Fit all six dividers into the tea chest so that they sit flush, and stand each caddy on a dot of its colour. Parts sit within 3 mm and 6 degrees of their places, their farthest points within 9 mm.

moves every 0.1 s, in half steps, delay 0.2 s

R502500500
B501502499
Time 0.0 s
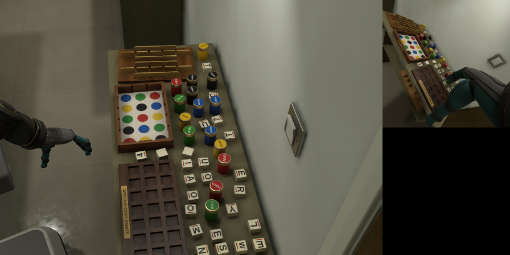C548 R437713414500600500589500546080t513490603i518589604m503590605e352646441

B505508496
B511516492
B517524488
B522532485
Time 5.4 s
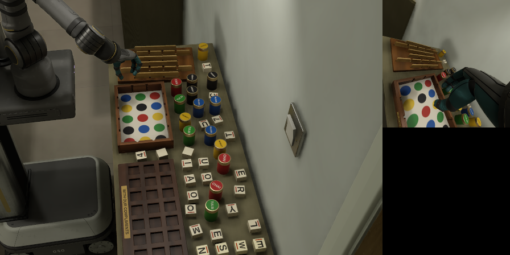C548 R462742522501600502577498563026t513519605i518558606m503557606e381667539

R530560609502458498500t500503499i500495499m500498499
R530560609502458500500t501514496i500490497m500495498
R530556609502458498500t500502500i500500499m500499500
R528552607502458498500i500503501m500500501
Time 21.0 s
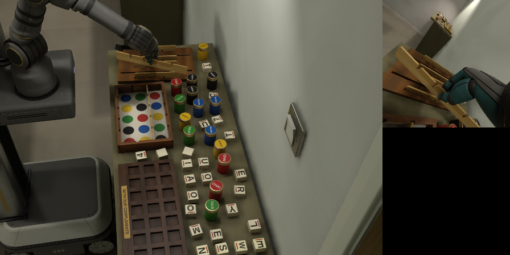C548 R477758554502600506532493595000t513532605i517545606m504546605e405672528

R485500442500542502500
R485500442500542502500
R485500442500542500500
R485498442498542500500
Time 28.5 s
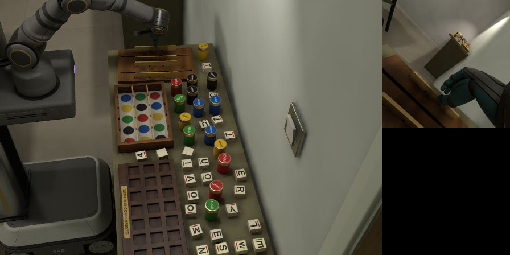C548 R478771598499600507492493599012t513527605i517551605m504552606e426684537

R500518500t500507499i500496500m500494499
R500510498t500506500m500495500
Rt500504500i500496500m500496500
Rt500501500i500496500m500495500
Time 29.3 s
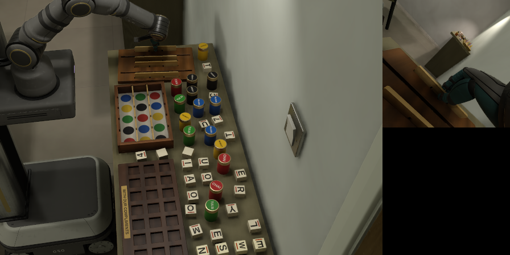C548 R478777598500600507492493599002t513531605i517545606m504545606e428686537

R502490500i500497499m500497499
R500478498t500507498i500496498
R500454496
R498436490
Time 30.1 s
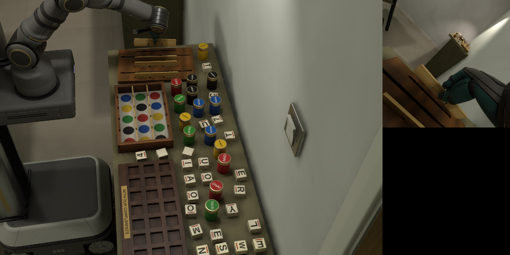C548 R478767596500600507491493599000t513533604i518546605m503546606e423682536

R484486392498496502500
R485496390
R485500390498496502500
R485500390498496500500
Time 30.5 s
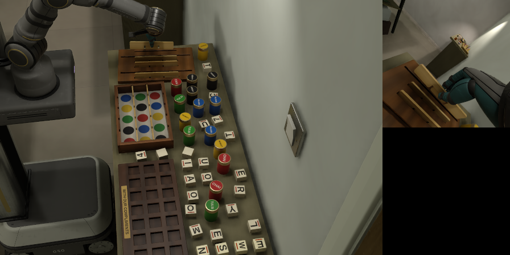C548 R475760579500600506489494599000t513533604i518546605m503546606e416676531

R485500388498496500500
R485502390498496500500
R485506390
R484510392498496502500
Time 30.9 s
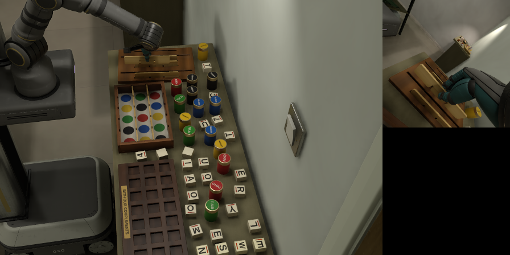C548 R473760558500600505487495599000t513533604i518546605m503546606e412675526

R484518402
R488524418498496500500
R493520442
R495516462
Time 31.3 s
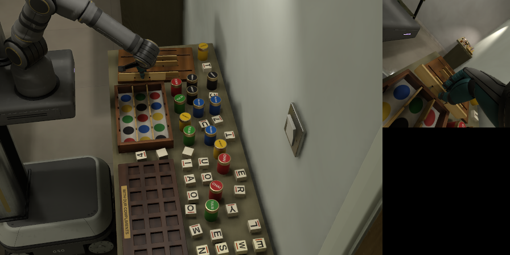C548 R470762538500600505485495599000t513533604i518546605m503546606e411676521

R498508480
hold
hold
hold
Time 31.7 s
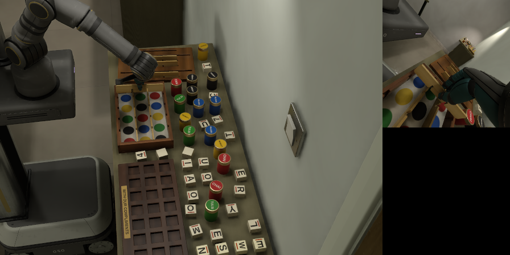C548 R468765530500600504484496599000t513533604i518546605m503546606e412677518

hold
hold
R500500502
Rt501506498m500496498
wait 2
R502504498504498498500
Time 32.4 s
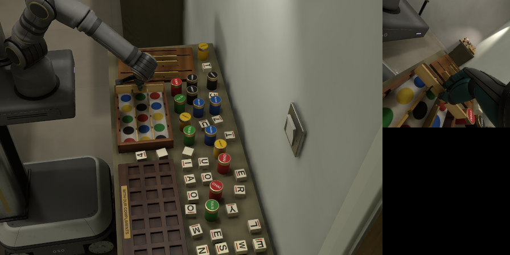C548 R468765530500600504484496599000t513533604i518546605m503546606e412677518

R502508498506496494500
R502512498
R500512498504498496500
R500514498
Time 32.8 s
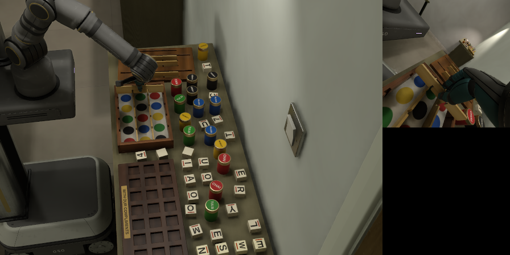C548 R469766530501600506483494598000t513533605i518546605m503545605e412678518

R500514498
R500514500
R500514500
hold
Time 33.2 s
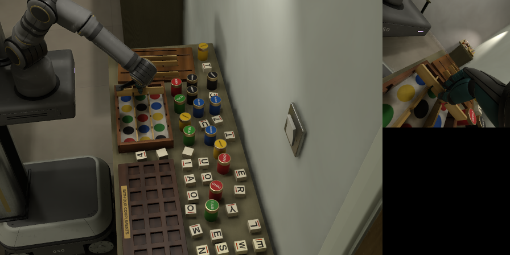C548 R469768530503600508482493598000t513533605i518546605m503545605e413679516

R500508500
R500504500
hold
hold
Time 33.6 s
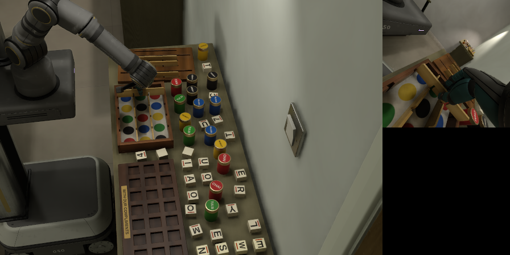C548 R469770530503600508482493598000t513533605i518546605m503545605e414679516

R500494500
R500486500
R500482500
R502484500
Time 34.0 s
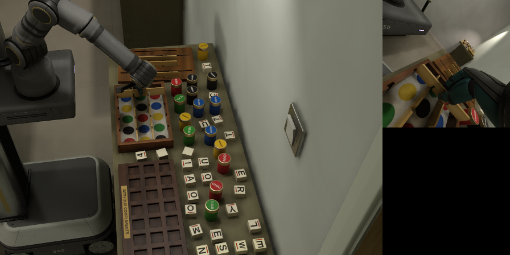C548 R469769530503600508482493598000t513533605i518546605m503545605e414679516

R502490500
R502494500
R500496500
hold
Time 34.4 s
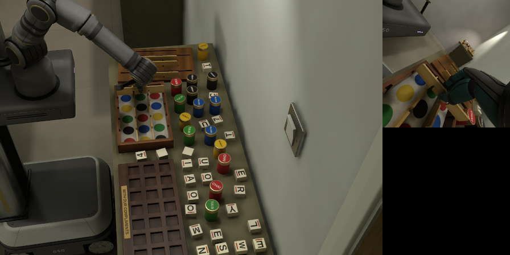C548 R469767530503600508482493598000t513533605i518546605m503545605e413678517

hold
hold
R500502500498496502500
R498506502496492504500
R498508502494490504500
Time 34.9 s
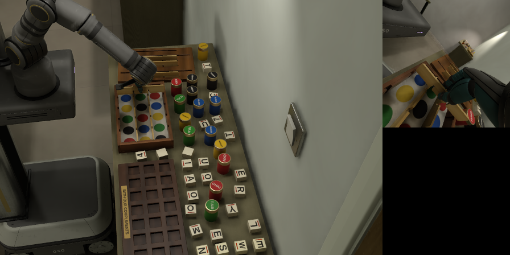C548 R469767530503600508482493598000t513533605i518546605m503545605e413678517

R500508500
R500510500
R500512500
R500514500
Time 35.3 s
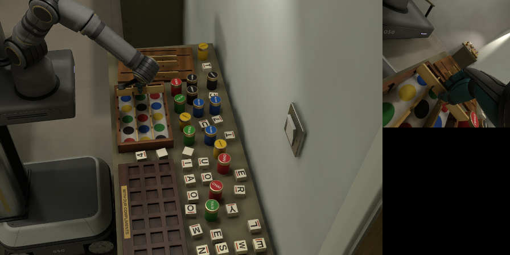C548 R468768530501600505477495597000t513533605i518546605m503545605e414679517

R500514500
R500510500
hold
hold
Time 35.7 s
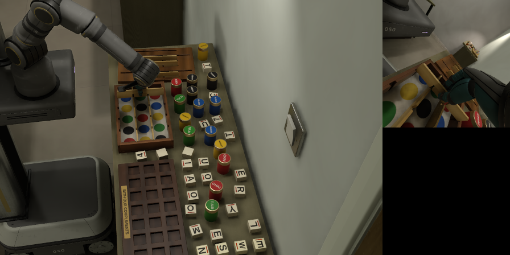C548 R468771530501600505477495597000t513533605i518546605m503545605e415680516

hold
R500514498t501512496i499493498m501496498
R500528498t502518493i499489496m501494497
R500534498t502519492i499489495
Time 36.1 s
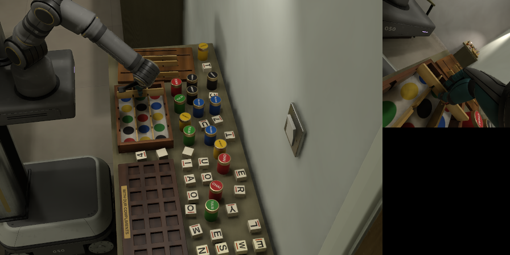C548 R468771530501600505477496597000t513533605i518546605m503545605e415680516

R500530500i499488495
R500522500
R500520500
hold
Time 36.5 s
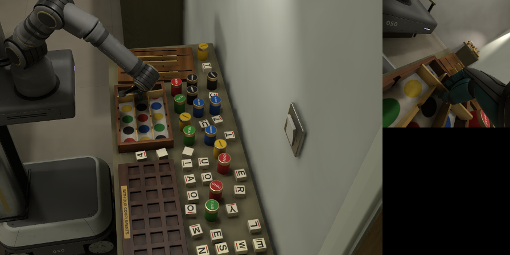C548 R468776530501600505477495597000t513534604i518546605m504545605e418682515

hold
hold
Rt501514494i499491496m500495497
Rt500505498i500497499m500498499
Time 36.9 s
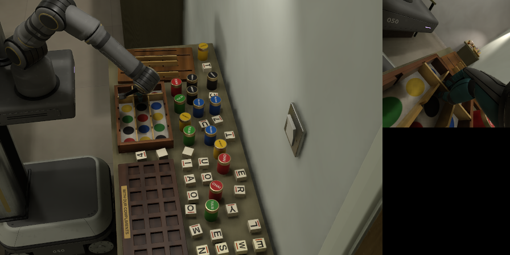C548 R468778530501600505477495597000t513534604i518546605m504545605e418683515

Rt500499500i500501500m500501500
Rt500499500i500501500m500501500
Rt500499500i500502500m500502500
Rt500498500i500502500m500502500
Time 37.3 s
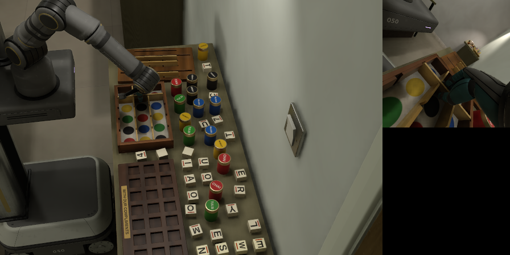C548 R468778530501600505477496597001t513533604i518547605m504546605e418683515

Rt500496500i500504500m500504500
Ri500503500
Rt500497500
hold
Rm500501500
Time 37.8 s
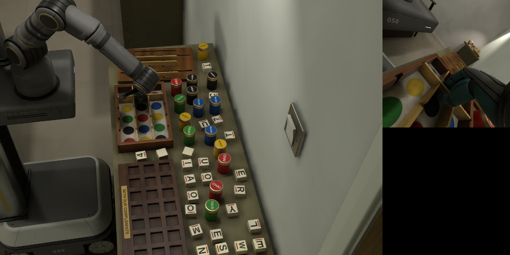C548 R468778530501600505477496597010t513528604i518551605m504551605e418683515

R500498498t500499500
R500494498
R500486500
R500478502
R502462504
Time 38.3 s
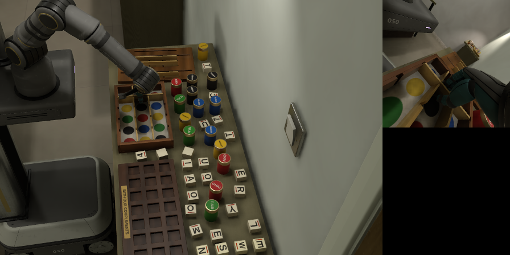C548 R468777529501600505477496597011t513527604i518551605m504552605e418682515

R504450510
R507456532500504500500
R513470560502506500500
R520486590502508500500
